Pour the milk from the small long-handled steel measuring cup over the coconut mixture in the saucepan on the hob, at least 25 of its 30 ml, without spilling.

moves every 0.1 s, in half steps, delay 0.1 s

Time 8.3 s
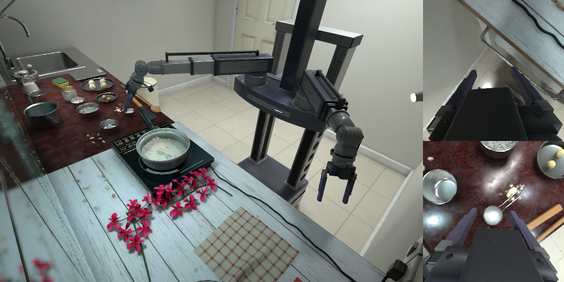C537 R390662533456590499498500600077e442605539 L617665383498594467400500507080e620605429

R500528500e501530502 L500528500e499530498
R500542500e498542501 L500544500e499542498
R500546500e501548502 L500546500e499548498
R500540500e501540502 L500540500e500540500
R500522500e501524502 L500522500e500524500
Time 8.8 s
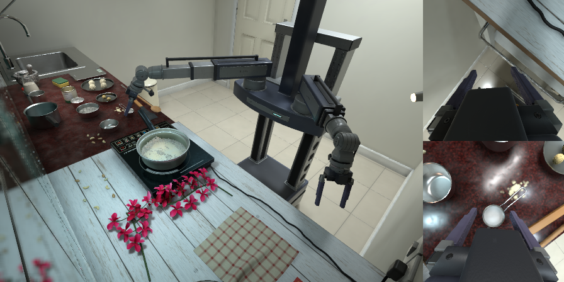C537 R390670533456590499498500600077e442615539 L617673383498594467400500507080e620615428

hold
hold
R501496502500500500460
R500498500500500500460
R500498500500500500460
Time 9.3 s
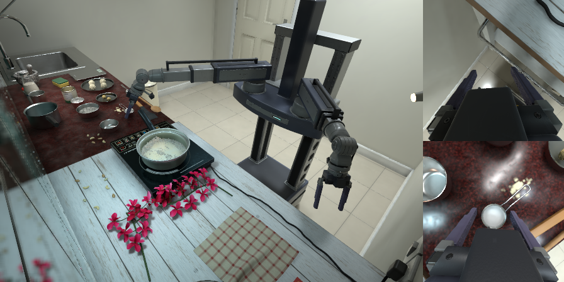C537 R390672533456590499498500600077e442616539 L617675383498594467400500507080e620616428

R500498500500500500460
R500498500500500500460
R500498500500500500460 L500498500
R500498500500500500490
R500498500500500500490
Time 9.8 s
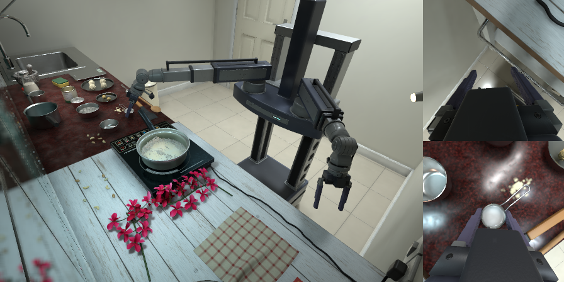C537 R390672533456590499498500600052e442616539 L617675383498594467400500507080e620616428

R500498500500500500490
hold
hold
hold
hold
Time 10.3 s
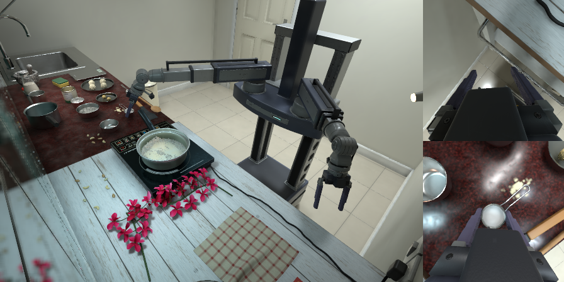C537 R390672533456590499498500600052e442616539 L617675383498594467400500507080e620616428

hold
hold
hold
hold
L500496500
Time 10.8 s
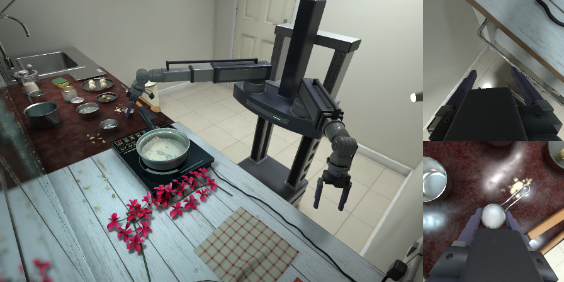C537 R390672533456590499498500600052e442616539 L617675383498594467400500507080e620616428

R500490500e500492500 L500490500e500492500
R500478500e500480500 L500478500e500480500
R503464501e500464500 L500464500e500464500
R503452501e504458500 L500452500e501458502
R500442500e507452502 L500442500e500452506
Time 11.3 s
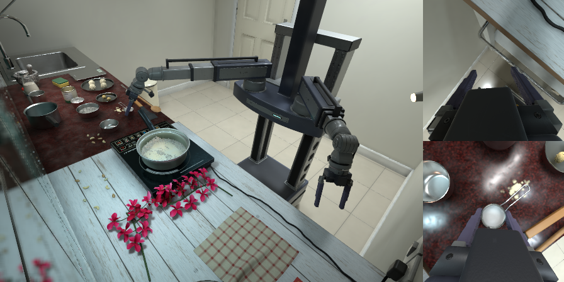C537 R390668533456590499498500600052e442610539 L617670383498594467400500507080e620610429

R500436500e509452501 L500436500e501452508
R500440500e506452500 L500440500e500452504
R500440500e504452500 L500440500e501452502
R500442500e500452500 L500442500e500452500
R500440500e503452501 L500440500e501452502
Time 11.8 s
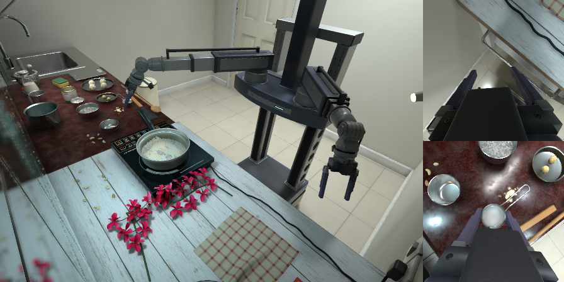C537 R390654533454589499498500600052e443597539 L617657383497594466400500507080e620597429

R500442500e503452501 L500442500e501452502
R500442500e503452501 L500440500e501452502
R500440500e503452501 L500440500e501452502
R500442500e503454501 L500442500e501454502
R500442500e502454499 L500442500e500454500
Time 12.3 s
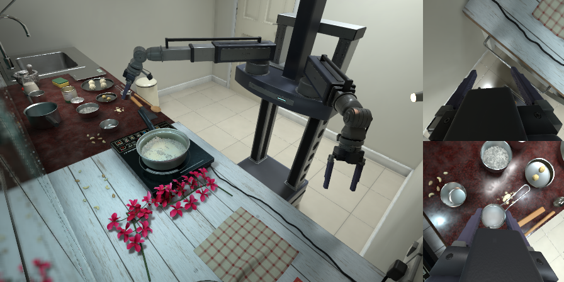C537 R390642533454589499498500600052e443585539 L617645383497594466400500507080e620585429

R500442500e503452501 L500440500e501452502
R502444499e500452500 L502444499e500452500
R502452499e494452500 L502452499e500452494
R500466500e494464500 L500466500e500464494
L500484500
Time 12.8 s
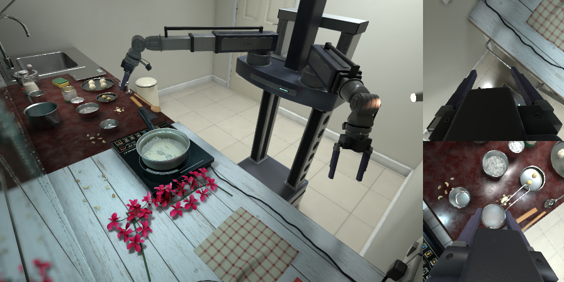C537 R390629533456590499498500600052e442573539 L617632383498594467400500507080e620573428

hold
hold
hold
hold
hold
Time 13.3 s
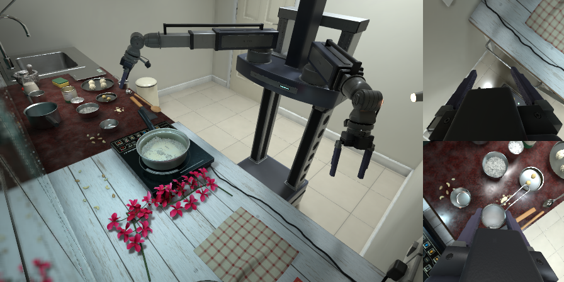C537 R390629533456590499498500600052e442573539 L617632383498594467400500507080e620573428

hold
hold
hold
R504498499
R506498493500496500500
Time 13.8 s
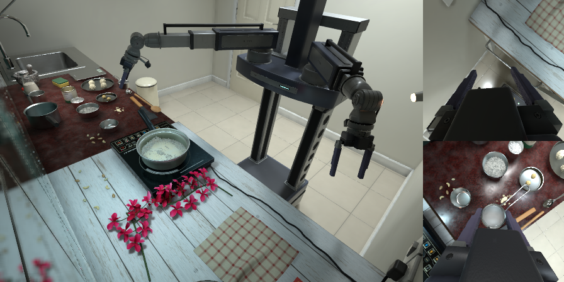C537 R390629533456590499498500600052e442573539 L617632383498594467400500507080e620573428

R514498480500490500500
R522498466500484500500
R535498446500474500500
R547498427500466500500
R558498414500458500500
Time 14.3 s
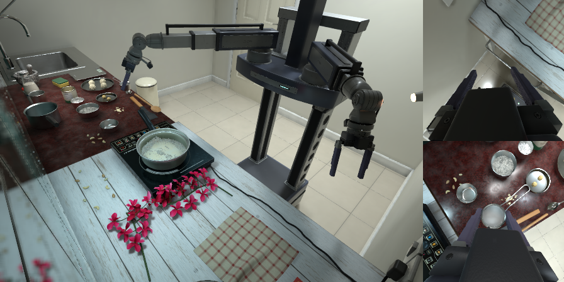C537 R395629524456590493484500599052e448573535 L617632383498594467400500507080e620573428

R564498403499454498500
R567498400499452498500
R567498400500452500500
R565496401500452500500
R567498400499450498500
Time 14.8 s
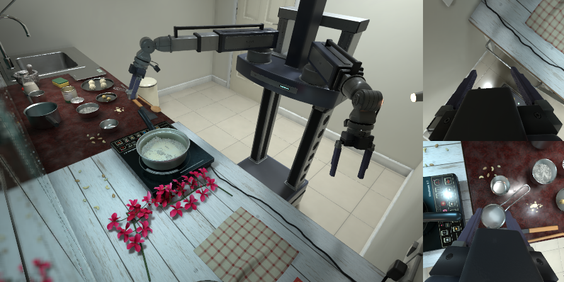C537 R411629500462590477447499585052e459573523 L617632383498594467400500507080e620573428

R567498400499450498500
R566498403499452498500
R567496400500452500500
R567496400500452500500
R568496402499452498500
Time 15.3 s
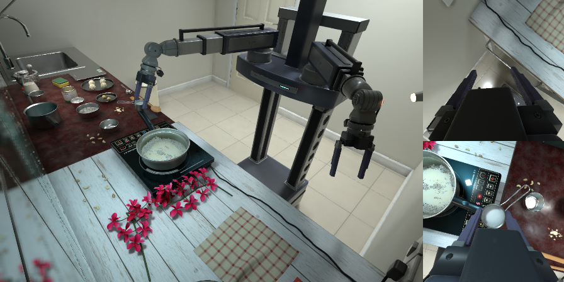C537 R428629475475590464416499555052e466573508 L617632383498594467400500507080e620573428

R568498402499450498500
R566498403500450500500
R562498404500452500500
R561500411503456501500
R554502422506460504500
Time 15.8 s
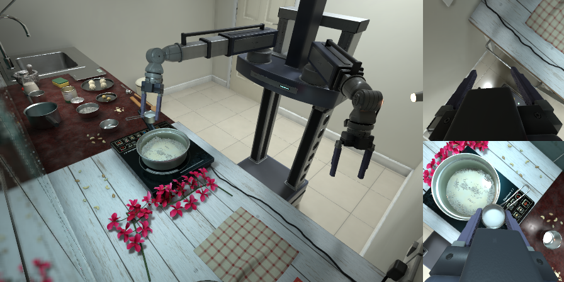C537 R445629450493590457401499515052e469573490 L617632383498594467400500507080e620573428

R543506439511468507500
R529510457517476511500
R515512477520486514500
R505512492523492517500
R500510500527494520500
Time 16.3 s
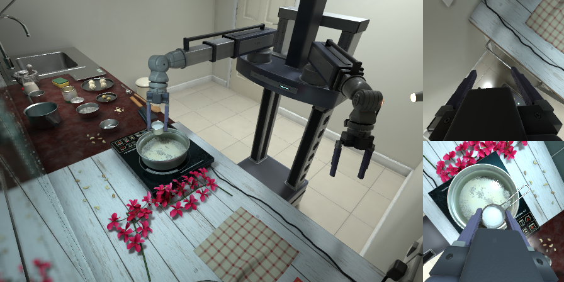C537 R453632438493594468401491493052e475573475 L617632383498594467400500507080e620573428

R499506503530494523500
R498502505530494523500
R498498505531494520500
R497494503531492520500
R499488503531492520500
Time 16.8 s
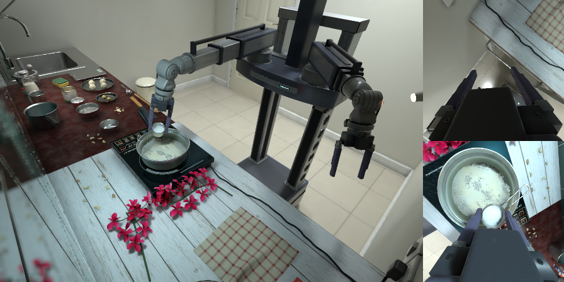C537 R452634438475597494405474481052e484573462 L617632383498594467400500507080e620573428

R499484503533492520500
R501480502532492518500
R500476500534492517500
R501470502534492517500
R502466499534494517500
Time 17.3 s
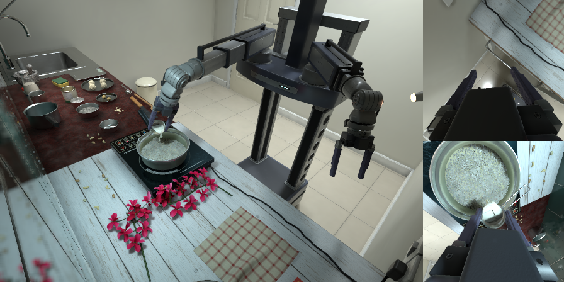C537 R452630438461590517411468467052e491573448 L617632383498594467400500507080e620573428

R502462499534494517500
R500458500534494517500
R502454499534494517500
R502450499533496515500
R504446499534498517500
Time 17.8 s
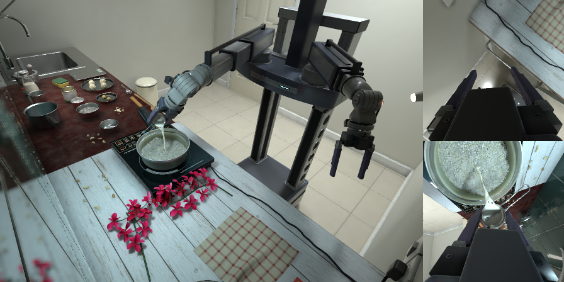C537 R453620438447575540418467453052e499573434 L617632383498594467400500507080e620573428

R502442499534498517500
R503438497534498517500
R503438497532498518500
R503440497528500517500
R502446499525500514500
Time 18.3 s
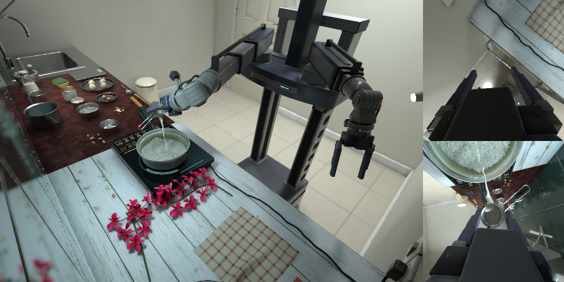C537 R454606437437552557424471442052e504573424 L617632383498594467400500507080e620573428

R502452499519500512500
R502464499514500510500
R500474500509500507500
R499484503506500504500
R499490503
